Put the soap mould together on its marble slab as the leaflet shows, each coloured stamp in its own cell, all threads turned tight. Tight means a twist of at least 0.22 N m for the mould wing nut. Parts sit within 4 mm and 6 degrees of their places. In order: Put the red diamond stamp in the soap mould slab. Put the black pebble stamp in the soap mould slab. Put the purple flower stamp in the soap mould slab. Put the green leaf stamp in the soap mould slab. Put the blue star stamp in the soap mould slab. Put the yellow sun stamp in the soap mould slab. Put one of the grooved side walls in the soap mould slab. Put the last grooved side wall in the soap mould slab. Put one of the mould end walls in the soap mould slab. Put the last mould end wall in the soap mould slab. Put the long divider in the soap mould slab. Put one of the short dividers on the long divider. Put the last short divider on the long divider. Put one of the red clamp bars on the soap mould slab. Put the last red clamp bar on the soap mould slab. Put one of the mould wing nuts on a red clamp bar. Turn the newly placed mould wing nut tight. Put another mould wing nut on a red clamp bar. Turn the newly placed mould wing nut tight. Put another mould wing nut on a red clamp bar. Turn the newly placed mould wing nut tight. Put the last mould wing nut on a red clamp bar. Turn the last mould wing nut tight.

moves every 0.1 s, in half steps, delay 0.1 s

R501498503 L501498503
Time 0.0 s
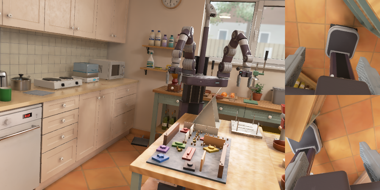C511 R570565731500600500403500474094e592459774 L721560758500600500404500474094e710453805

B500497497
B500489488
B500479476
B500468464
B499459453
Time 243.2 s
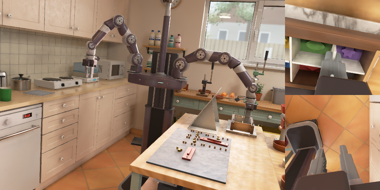C511 R409565700500600500407500537027e451458721 L695609659500600500464500407003e646506677

L501510503
L501508503
L498508504
L498506504
L499504502
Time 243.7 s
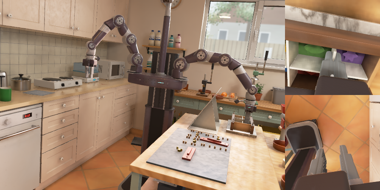C511 R409565700500600500407500537027e451458721 L695613659500600499464499407003e647509678

hold
L498500499
hold
L498498499
hold
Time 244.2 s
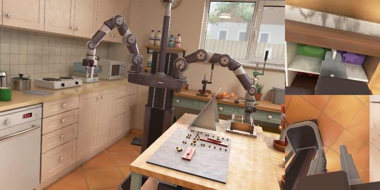C511 R409565700500600500407500537027e451458721 L695614659500600499464499407003e647509678

L498498499
L498500499
L499502502
L499504502
L499506502
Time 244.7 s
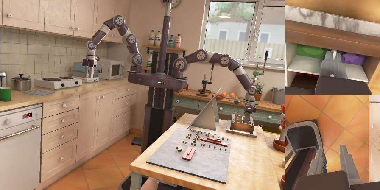C511 R409565700500600500407500537027e451458721 L695614659500600499464499407003e647510677

hold
hold
L499500502500500500510
hold
hold
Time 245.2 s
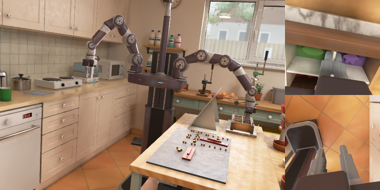C511 R409565700500600500407500537027e451458721 L695615659500600499464499407013e647510677

L499486502
L497470501
L495448497
L491432491500502500511
L476438469
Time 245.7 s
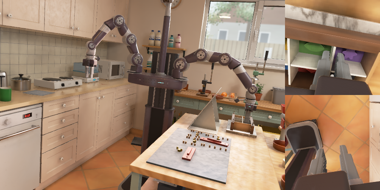C511 R409565700500600500407500537027e451458721 L695609659500600499464499407013e646505678

L457456440500502500500
L438476417
L424490400502504501500
L419498393
L416500395499504502500
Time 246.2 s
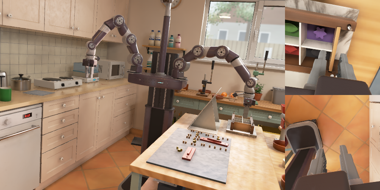C511 R409565700500600500407500537027e451458721 L680599638501600500461500408024e634495664

L414498399497506501500
L410498401497506501500
L406500404499504502500
L404500407499504502500
L401500410497506501500
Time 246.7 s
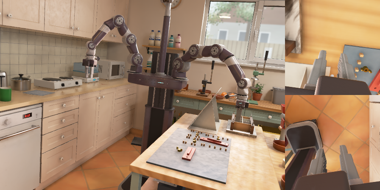C511 R409565700500600500407500537027e451458721 L659599612500600500458500409024e623496652

L399498414497506501500
L394498418499506502500
L391500423499506502500
L403510436
L417524451499504502500
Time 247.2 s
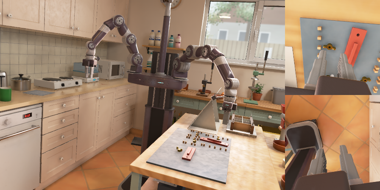C511 R409566700500600500407500537027e451458721 L630599589500600500453500412024e607499639

L445544471
L473560488
L490556497
L498540499
L502520501
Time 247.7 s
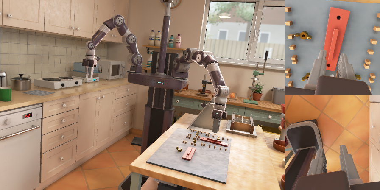C511 R409566700500600500407500537027e451458721 L617611581500600500452500412024e600510632

L501506503498500499500
hold
hold
L502506501
L502514501
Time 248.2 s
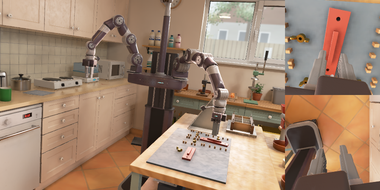C511 R409566700500600500407500537027e451458721 L617614581500600500452500412024e600513632

L502524501
L501532503499500502500
L501530503
L502522501
L501512503
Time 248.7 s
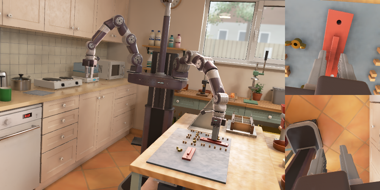C511 R409565700500600500407500537027e451458721 L618622581499600500452499412024e601519631

L501506503
L499502502
hold
hold
hold
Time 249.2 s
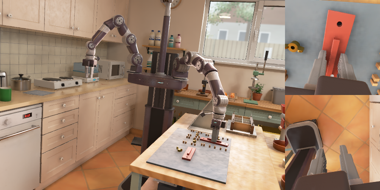C511 R409566700500600500407500537027e451458721 L618624581499600499452499412024e601520631

L501498503500500500476
hold
hold
hold
L499490502
L499476502
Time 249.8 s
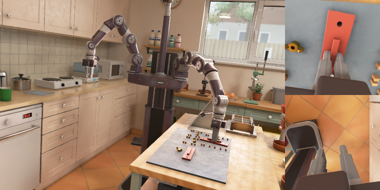C511 R409566700500600500407500537027e451458721 L618624581499600500452499412009e601520631

L501454503
L501428503
L500412504
L503408506
L517418514
